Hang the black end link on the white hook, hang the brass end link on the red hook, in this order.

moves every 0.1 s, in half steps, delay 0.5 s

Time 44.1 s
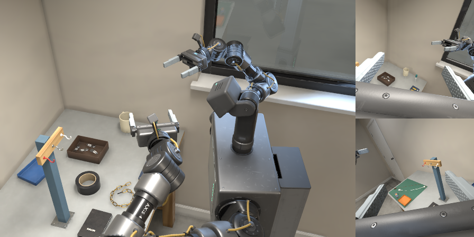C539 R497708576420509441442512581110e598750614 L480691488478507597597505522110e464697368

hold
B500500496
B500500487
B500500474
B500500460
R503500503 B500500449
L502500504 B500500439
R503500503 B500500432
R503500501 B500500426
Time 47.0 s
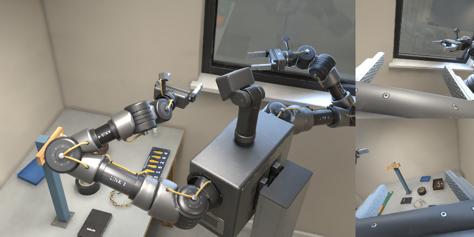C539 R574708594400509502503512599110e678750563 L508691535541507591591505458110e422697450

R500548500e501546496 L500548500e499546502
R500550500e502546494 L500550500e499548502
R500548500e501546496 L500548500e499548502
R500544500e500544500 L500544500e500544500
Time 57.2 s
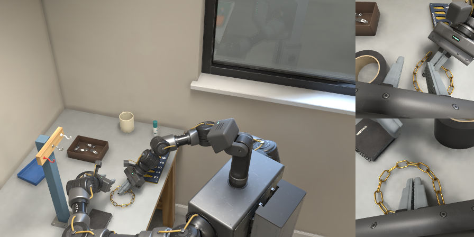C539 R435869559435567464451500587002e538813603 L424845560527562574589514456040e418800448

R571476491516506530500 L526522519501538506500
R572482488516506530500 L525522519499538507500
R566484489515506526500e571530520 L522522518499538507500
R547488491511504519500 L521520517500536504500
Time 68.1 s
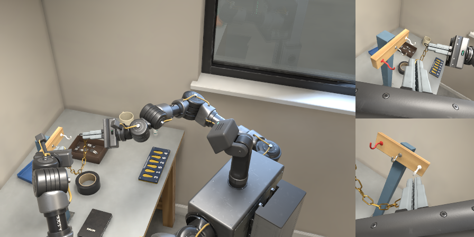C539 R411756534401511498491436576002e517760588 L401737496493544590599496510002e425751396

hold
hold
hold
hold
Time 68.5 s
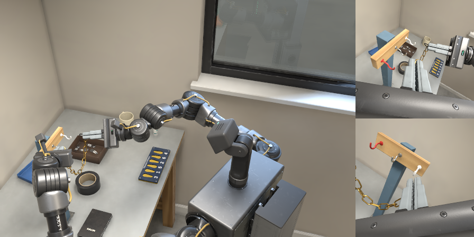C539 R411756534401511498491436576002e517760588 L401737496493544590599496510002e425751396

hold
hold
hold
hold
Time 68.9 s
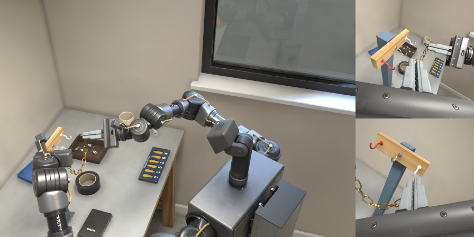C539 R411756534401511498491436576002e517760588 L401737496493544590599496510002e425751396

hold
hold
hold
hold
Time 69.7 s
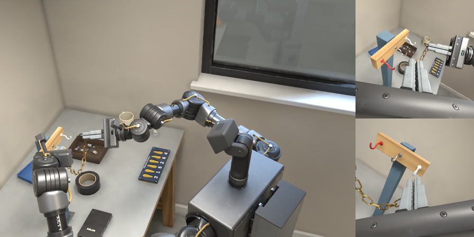C539 R411756534401511498491436576002e517760588 L401737496493544590599496510002e425751396

hold
hold
hold
hold
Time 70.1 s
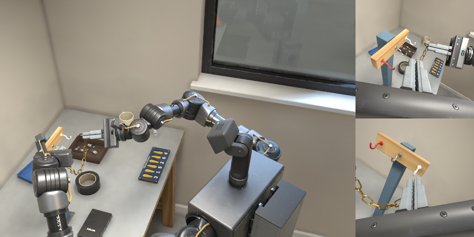C539 R411756534401511498491436576002e517760588 L401737496493544590599496510002e425751396

hold
hold
hold
hold
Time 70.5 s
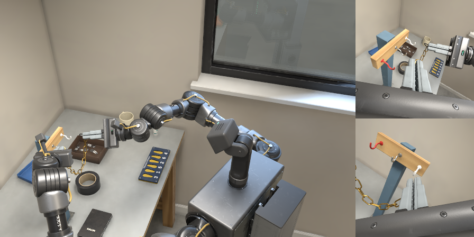C539 R411756534401511498491436576002e517760588 L401737496493544590599496510002e425751396

hold
hold
hold
hold
hold
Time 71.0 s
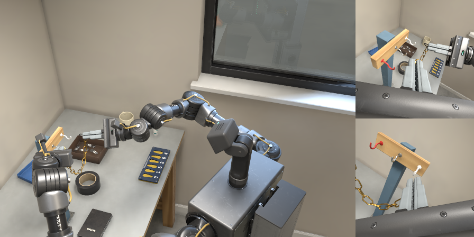C539 R411756534401511498491436576002e517760588 L401737496493544590599496510002e425751396

hold
hold
hold
hold
hold
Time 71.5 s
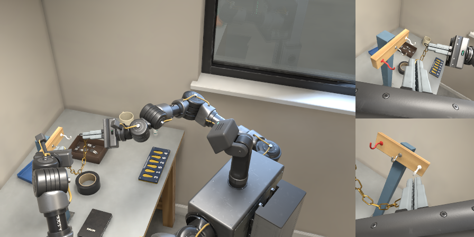C539 R411756534401511498491436576002e517760588 L401737496493544590599496510002e425751396

hold
hold
hold
hold
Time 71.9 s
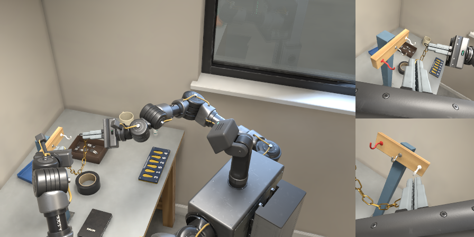C539 R411756534401511498491436576002e517760588 L401737496493544590599496510002e425751396

hold
hold
hold
hold
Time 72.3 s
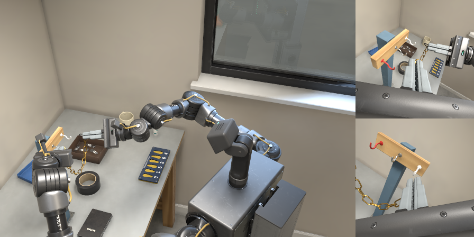C539 R411756534401511498491436576002e517760588 L401737496493544590599496510002e425751396

hold
hold
hold
hold
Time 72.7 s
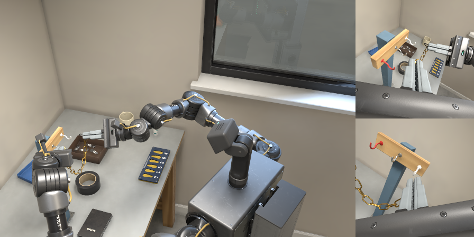C539 R411756534401511498491436576002e517760588 L401737496493544590599496510002e425751396

hold
hold
hold
hold
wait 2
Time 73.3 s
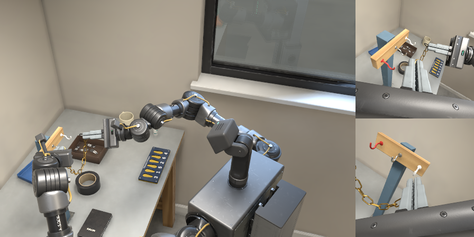C539 R411756534401511498491436576002e517760588 L401737496493544590599496510002e425751396

hold
hold
hold
hold
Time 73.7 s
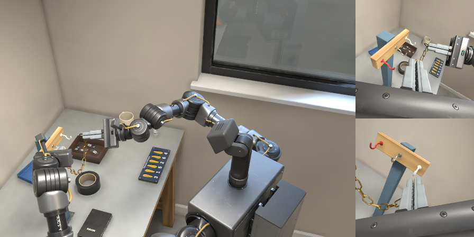C539 R411756534401511498491436576002e517760588 L401737496493544590599496510002e425751396

hold
hold
hold
hold
hold
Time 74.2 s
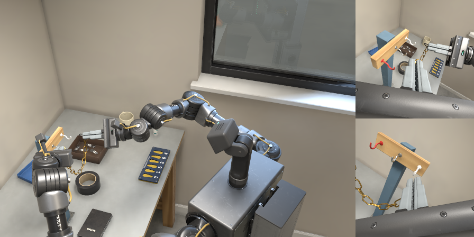C539 R411756534401511498491436576002e517760588 L401737496493544590599496510002e425751396

hold
hold
R488490497
R475482494
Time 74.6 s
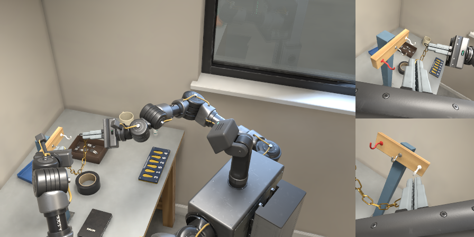C539 R411756534401511498491436576002e517760588 L401737496493544590599496510002e425751396

R463482491 L500500500
R458488491
R463498493
R476506496
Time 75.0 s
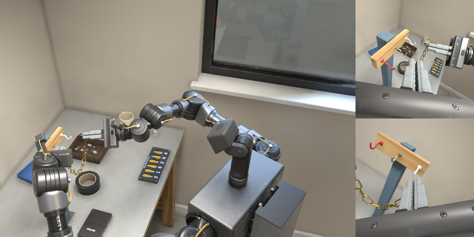C539 R411756534401511498491436576002e517760588 L401737496493544590599496510002e425751396

R491512500
R500514500
R503516501
R500516500
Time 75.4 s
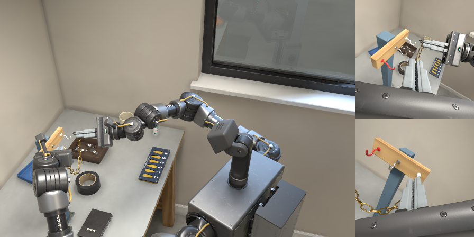C539 R404753533401512498491436576002e514758584 L401737496493544590599496510002e425751396

R498516501
R498514501
hold
R501502502
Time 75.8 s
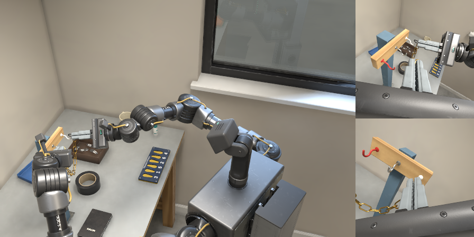C539 R401754532401511498491436576002e512759582 L401737496493544590599496510002e425751396

hold
hold
hold
hold
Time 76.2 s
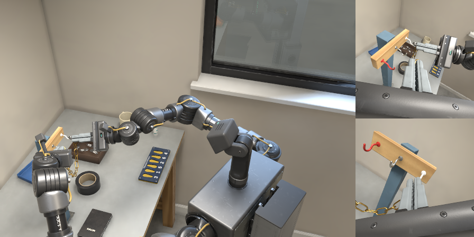C539 R401758532401511498491436576002e512761582 L401737496493544590599496510002e425751396

hold
hold
hold
hold
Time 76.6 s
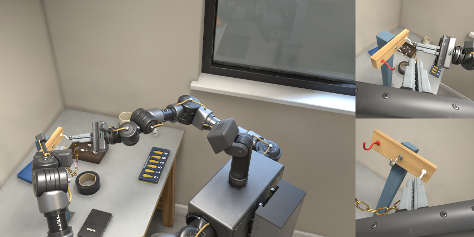C539 R401758532401511498491436576002e512761583 L401737496493544590599496510002e425751396

hold
hold
hold
hold
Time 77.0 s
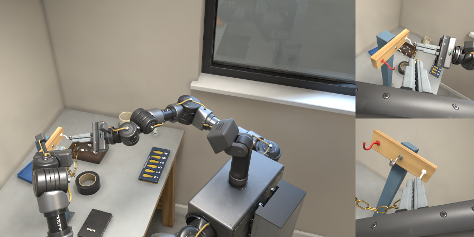C539 R401758532401511498491436576002e512761583 L401737496493544590599496510002e425751396

hold
hold
hold
hold
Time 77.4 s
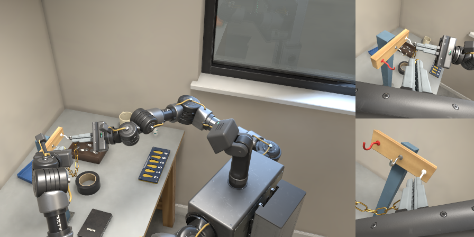C539 R401758532401511498491436576002e512761583 L401737496493544590599496510002e425751396

hold
hold
hold
hold
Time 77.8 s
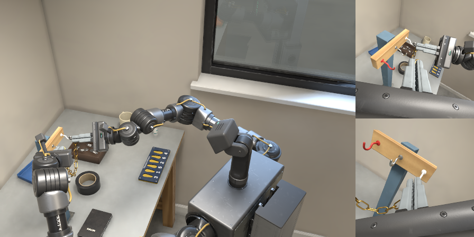C539 R401758532401511498491436576002e512761583 L401737496493544590599496510002e425751396

hold
hold
hold
hold
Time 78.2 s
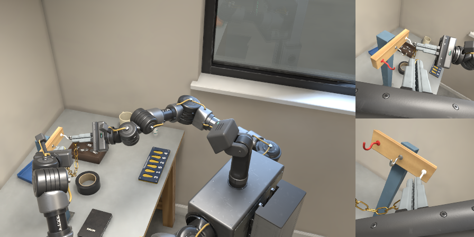C539 R401758532401511498491436576002e512761583 L401737496493544590599496510002e425751396

hold
hold
hold
hold
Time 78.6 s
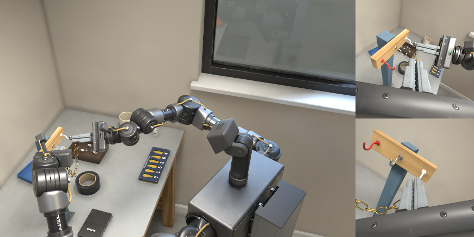C539 R401758532401511498491436576002e512761583 L401737496493544590599496510002e425751396

hold
hold
hold
hold
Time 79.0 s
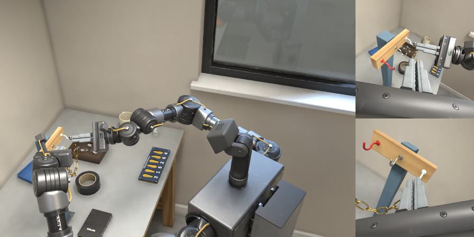C539 R401758532401511498491436576002e512761583 L401737496493544590599496510002e425751396

hold
hold
hold
hold
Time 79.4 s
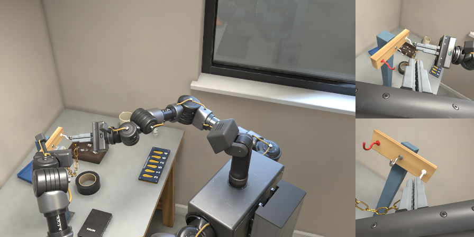C539 R401758532401511498491436576002e512761583 L401737496493544590599496510002e425751396

hold
hold
hold
hold
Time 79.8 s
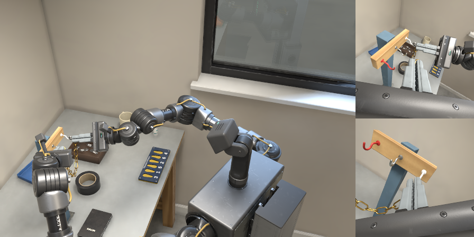C539 R401758532401511498491436576002e512761583 L401737496493544590599496510002e425751396

hold
hold
hold
hold
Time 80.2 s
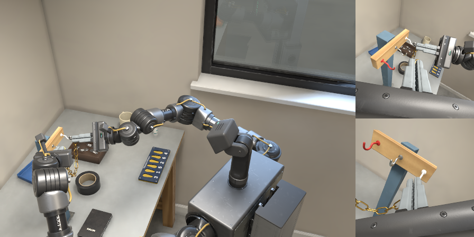C539 R401758532401511498491436576002e512761583 L401737496493544590599496510002e425751396

hold
hold
hold
hold
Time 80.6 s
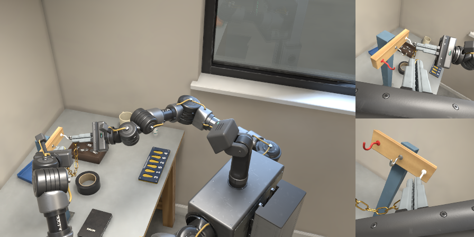C539 R401758532401511498491436576002e512761583 L401737496493544590599496510002e425751396

R500500500500500500511
hold
hold
hold
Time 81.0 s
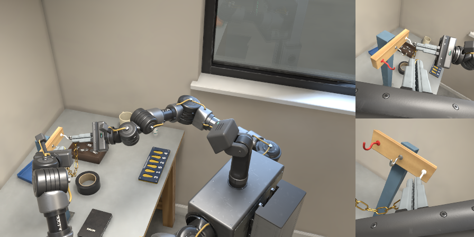C539 R401758532401511498491436576002e512761583 L401737496493544590599496510002e425751396

hold
hold
hold
hold
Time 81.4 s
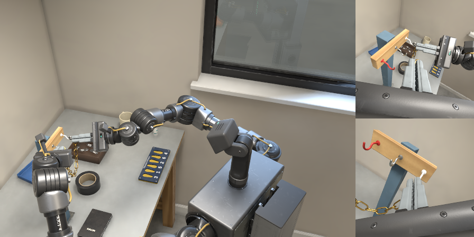C539 R401758532401511498491436576006e512761583 L401737496493544590599496510002e425751396

hold
R511498499 L501502502501498497500
R522496501 L499506503505494496500
R538496500 L496512502509488491500
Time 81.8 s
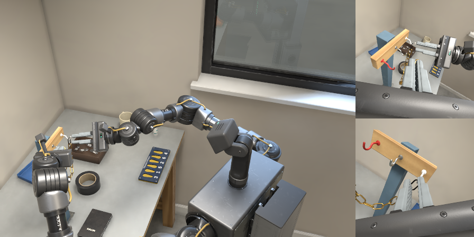C539 R401758532401511498491436576013e512761583 L401737496493544590599496510002e425751396

R550494499500498500527 L495518503514482487500
R562494495 L493522503518478483500
R569494496500500500500 L491526504519478480500
R569494496 L491526504519476480500
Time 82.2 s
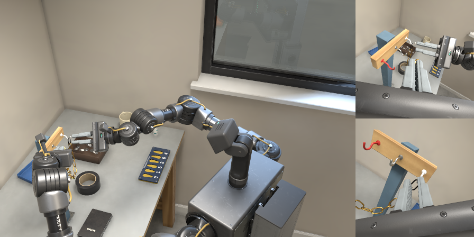C539 R401758532401511498491436576013e512761583 L401737497493544590599495510002e425751396

R566494495 L490526502519476480500
R556496496 L490528502519476480500
R540498496 L490528502521476479500
R521500497 L490526502519476480500
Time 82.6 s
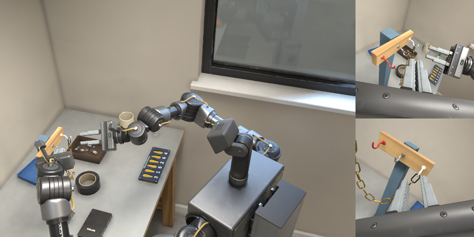C539 R409757532401511497491436576023e516760588 L400740497487538591597488519002e425758391

R508500498 L493524503517478483500
L493518503514484487500
L496514502509488491500
hold
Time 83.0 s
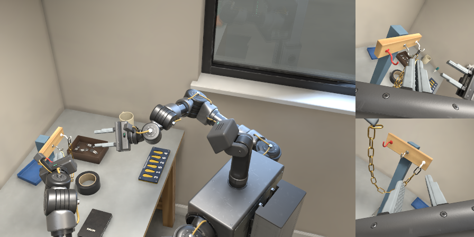C539 R423757531401511498491436576040e519759591 L398746498476529593590470532002e426765386

L500502500
L500500500502500499500
hold
hold
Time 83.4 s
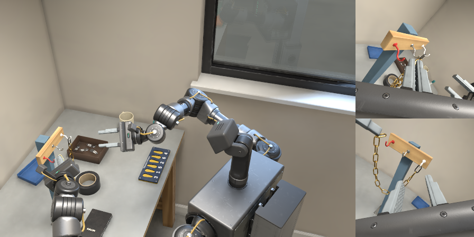C539 R427756530401511498491436576040e520758592 L396751499464520591578453541002e427769383

hold
hold
hold
hold
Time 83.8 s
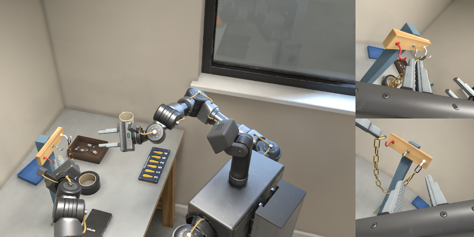C539 R427756530401511498491436576040e520758591 L396752499462519590576451542002e427770383

hold
hold
hold
hold
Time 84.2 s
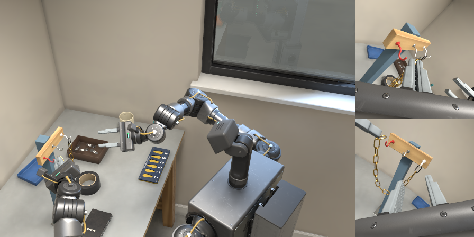C539 R427756530401511498491436576040e520758591 L396752499462519591576450542002e427770382

hold
hold
L486500502
L471500505497500499500
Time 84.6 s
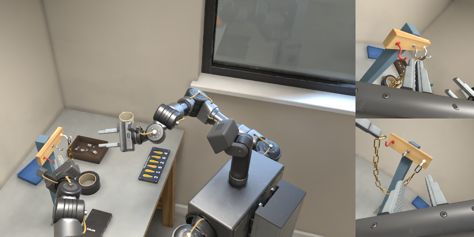C539 R427756530401511498491436576040e520758591 L396752499462519591576450542002e427770382

L469504506
L478508504
L487512501
L497514499
L502516499
L500516500
